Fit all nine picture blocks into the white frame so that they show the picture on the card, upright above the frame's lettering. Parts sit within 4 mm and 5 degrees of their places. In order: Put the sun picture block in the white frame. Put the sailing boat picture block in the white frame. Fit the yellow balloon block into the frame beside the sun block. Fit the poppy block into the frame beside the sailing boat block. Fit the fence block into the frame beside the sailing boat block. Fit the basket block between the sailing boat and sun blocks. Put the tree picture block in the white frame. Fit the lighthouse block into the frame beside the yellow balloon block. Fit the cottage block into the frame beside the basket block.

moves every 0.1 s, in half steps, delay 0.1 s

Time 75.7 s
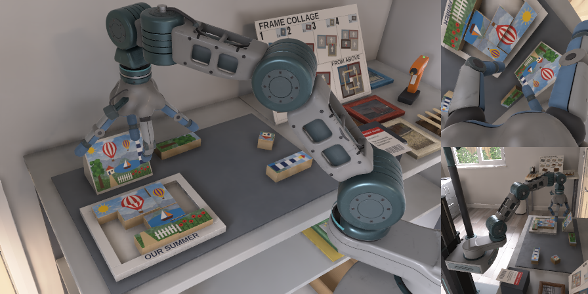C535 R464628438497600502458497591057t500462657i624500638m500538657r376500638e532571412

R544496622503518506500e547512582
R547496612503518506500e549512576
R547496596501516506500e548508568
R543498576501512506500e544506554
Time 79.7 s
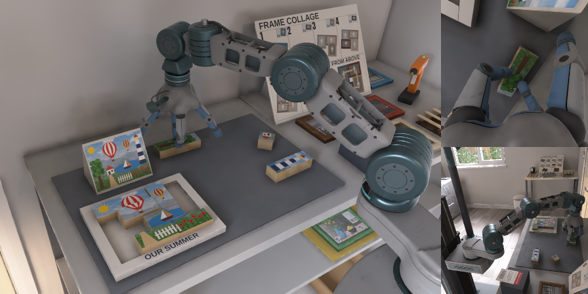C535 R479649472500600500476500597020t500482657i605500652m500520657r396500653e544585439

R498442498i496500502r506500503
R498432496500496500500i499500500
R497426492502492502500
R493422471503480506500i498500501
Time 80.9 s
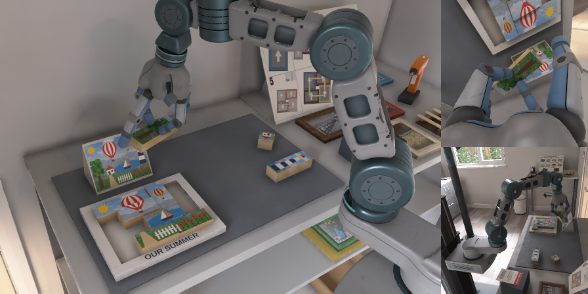C535 R470621438479597508417478550020t500482657i598500656m500520657r402500656e553560414

R466512375515418490500
R466526375512418483500
R466546379507420477500
R467562383503424474500
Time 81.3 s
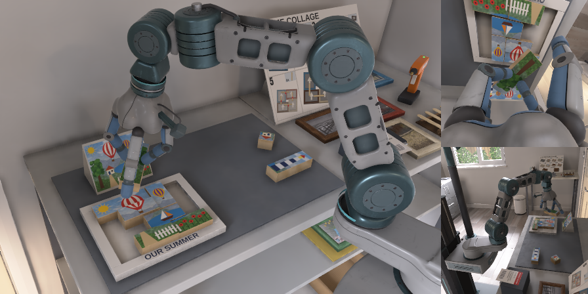C535 R464624412483598506402483493020t500482657i598500656m500520657r402500656e548560402

R470570398499432476500
R477562419496446479500
R484544448495464487500
R491526471497478494500
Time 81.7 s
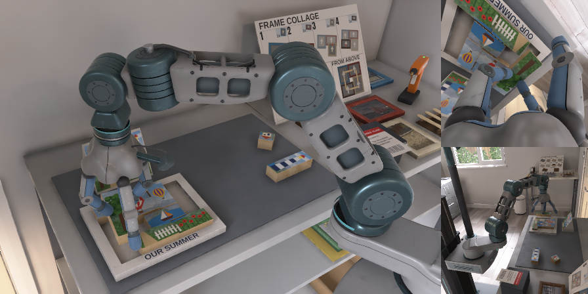C535 R458638392498600501413499450020t500482657i598500656m500520657r402500656e533568394

R499510490
R500502498498498500500
hold
hold
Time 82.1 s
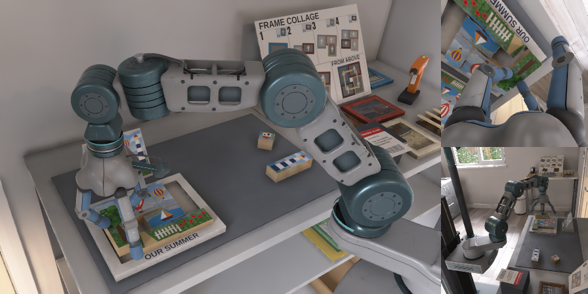C535 R458640389500600500417500444020t500482657i598500656m500520657r402500656e530570393

R502500504498500500500
R502502504496500500500t500509496i499500500m500485493
R502510504t500508496m500487494
R502518502t500507496
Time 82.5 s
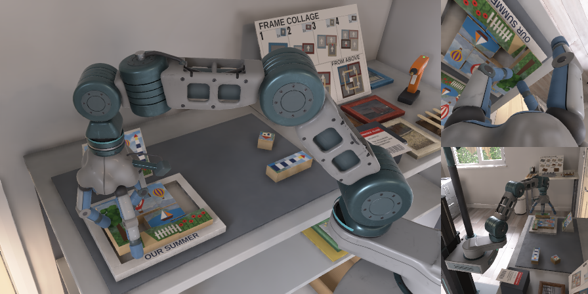C535 R458641390500600498417499445020t500482657i598500656m500520657r402500656e530570394

R502520504t500507497m500488495
R501520506t500506497m500489495
R502518504
R500516500m500490495
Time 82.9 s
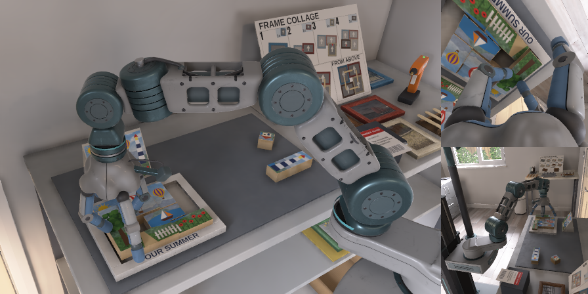C535 R458645391500600498417499445020t500482656i597500656m500520657r402500656e530571395

R500514498
R498512498
R498508498t500505498
R500504498
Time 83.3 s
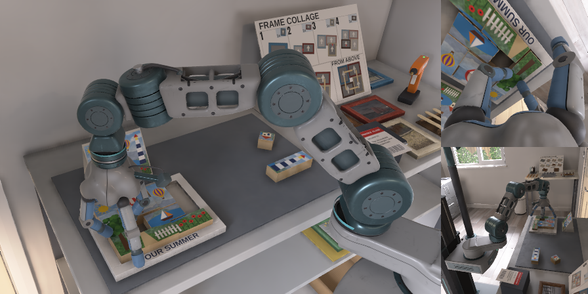C535 R458648391500600498417499445020t500481656i597500656m500520657r402500656e529571395

hold
hold
R500500500
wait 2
Rt500504498i503500499m500493497r498500499
R500498500t500495500i512500494m500502499r488500493
R500494500t500487501i517500490m500512501r485500491
